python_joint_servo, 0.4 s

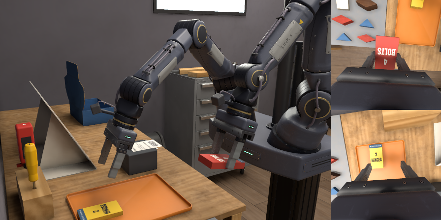R joints -31 66 -16 60 -20 43 37, 662 21 119, 39 -2 -92, -3 -100 0, 85. L joints -47 20 -47 127 -16 20 14, 413 205 162, 34 -1 -94, -1 -100 1, 57. Torso joints 584. Base. Camera 901 778 494, -47 -84 -26, -88 48 1
right.servo_j([-0.543, 1.153, -0.277, 1.054, -0.346, 0.753, 0.647])
right.gripper.move(0.085)
left.servo_j([-0.815, 0.346, -0.823, 2.222, -0.279, 0.348, 0.245])
left.gripper.move(0.057)
torso.move(0.584)
base.move(0.000, 0.000, 0.000)

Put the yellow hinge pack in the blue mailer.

right.servo_j([-0.502, 1.412, -0.258, 0.692, -0.329, 0.841, 0.643])
left.servo_j([-0.821, 0.348, -0.830, 2.220, -0.282, 0.350, 0.252])
left.gripper.move(0.046)
